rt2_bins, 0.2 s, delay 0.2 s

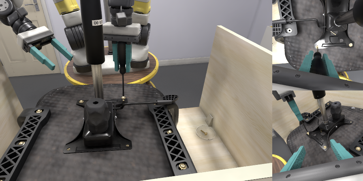R 434 -173 369, 47 68 -57, 82 -57 0, 74. L 499 43 356, 6 -5 -100, -29 -96 3, 27. Camera 1071 21 645, -82 10 -56, 13 99 -2

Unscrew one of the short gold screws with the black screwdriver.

0 128 128 128 128 128 128 83 128 127 128 133 125 47 255
